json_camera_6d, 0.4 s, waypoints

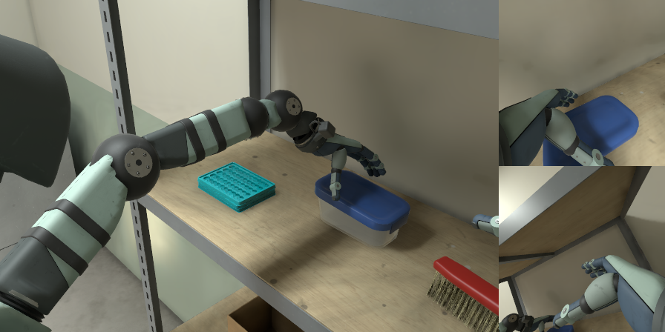R 255 27 484, -38 -39 84, 85 -50 16, 81, tips 13 -10 103, 18 89 104, 3 90 105, -11 90 102. L 198 36 940, 36 93 7, -75 34 -57, 81, tips 13 23 96, 18 -101 97, 3 -101 98, -11 -103 95. Camera 582, -2 -87 -48
{"right": {"position": [0.255, 0.027, 0.484], "rotation": [-0.358, -0.772, -0.526, 0.851, -0.501, 0.155], "gripper": 0.081, "thumb": [0.013, -0.010, 0.103], "index": [0.018, 0.089, 0.104], "middle": [0.003, 0.090, 0.105], "ring": [-0.011, 0.090, 0.102]}, "left": {"position": [0.198, 0.036, 0.940], "rotation": [0.551, -0.154, -0.820, -0.752, 0.336, -0.568], "gripper": 0.081, "thumb": [0.013, 0.023, 0.096], "index": [0.018, -0.101, 0.097], "middle": [0.003, -0.101, 0.098], "ring": [-0.011, -0.103, 0.095]}}

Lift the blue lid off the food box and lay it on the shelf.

{"right": {"position": [0.255, 0.027, 0.484], "rotation": [-0.359, -0.771, -0.526, 0.851, -0.502, 0.155], "gripper": 0.081, "thumb": [0.013, -0.010, 0.103], "index": [0.018, 0.089, 0.104], "middle": [0.003, 0.090, 0.105], "ring": [-0.011, 0.090, 0.102]}, "left": {"position": [0.201, 0.043, 0.939], "rotation": [0.563, -0.109, -0.819, -0.749, 0.352, -0.561], "gripper": 0.081, "thumb": [0.013, 0.026, 0.094], "index": [0.018, -0.104, 0.095], "middle": [0.003, -0.104, 0.096], "ring": [-0.011, -0.105, 0.093]}}
